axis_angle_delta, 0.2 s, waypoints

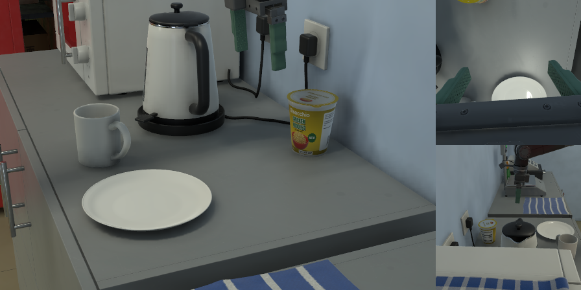R 649 7 1072, 11 1 -99, 4 -100 0, 110. Camera 189 -898 1345, 36 84 -39, 92 -40 0

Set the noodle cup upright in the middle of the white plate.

position: 4.7 3.4 -1.0; rotation: 0.02 -0.95 0.32 3.1
